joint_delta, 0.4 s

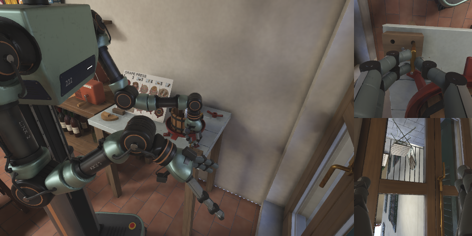R joints -1 5 127 1 -75 -89, 554 -263 324, 78 -5 -62, 0 100 -8, 126, tips 0 -75 146, 12 74 147, -12 74 147. L joints 18 -5 76 -5 -94 -24, 516 198 92, 0 0 -100, -90 43 0, 2, tips 0 10 145, 12 -9 146, -12 -9 147. Torso joints 938. Base. Camera 469 -587 730, -4 85 -53, 100 5 2

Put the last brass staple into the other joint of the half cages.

R500496501496499497500t500500500 L502529700534324510498t500479488i500517492m500517492 B500500500
